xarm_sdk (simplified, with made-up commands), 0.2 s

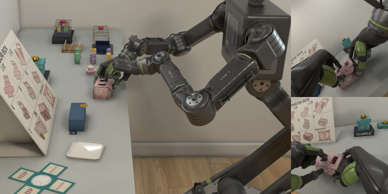R 562 -30 846, 10 76 -65, 99 -9 5, 31, tips 15 21 124, 15 90 125, 6 45 63, -10 43 56, -22 42 51. L 549 11 879, 55 -13 -82, -78 25 -57, 11, tips 15 -29 125, 15 -65 125, 6 -44 74, -10 -40 66, -21 -39 60. Base. Camera 570 1713 1576, -8 -91 -41, -100 8 4
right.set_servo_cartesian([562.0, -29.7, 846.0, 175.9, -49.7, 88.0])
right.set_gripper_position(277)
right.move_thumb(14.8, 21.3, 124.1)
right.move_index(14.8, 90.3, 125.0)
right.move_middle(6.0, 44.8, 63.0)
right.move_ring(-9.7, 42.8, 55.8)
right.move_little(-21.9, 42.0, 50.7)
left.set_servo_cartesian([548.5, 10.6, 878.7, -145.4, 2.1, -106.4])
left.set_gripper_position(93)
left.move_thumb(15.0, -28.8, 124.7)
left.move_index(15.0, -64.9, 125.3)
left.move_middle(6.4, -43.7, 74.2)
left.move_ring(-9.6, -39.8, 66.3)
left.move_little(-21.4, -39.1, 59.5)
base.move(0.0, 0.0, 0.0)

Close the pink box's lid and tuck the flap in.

right.set_servo_cartesian([561.0, -28.8, 845.5, 176.3, -49.8, 87.9])
right.set_gripper_position(145)
right.move_thumb(15.6, 29.1, 122.3)
right.move_index(15.5, 77.1, 125.1)
right.move_middle(6.0, 44.3, 63.3)
right.move_ring(-9.8, 43.0, 55.7)
right.move_little(-21.4, 41.6, 51.2)
left.set_servo_cartesian([553.6, 10.2, 881.8, -151.2, 0.8, -106.2])
left.set_gripper_position(78)
left.move_thumb(15.1, -30.6, 124.4)
left.move_index(15.4, -64.6, 125.3)
left.move_middle(6.3, -43.6, 74.2)
left.move_ring(-9.6, -39.9, 66.4)
left.move_little(-21.2, -39.1, 58.8)
base.move(0.1, 0.0, 0.0)
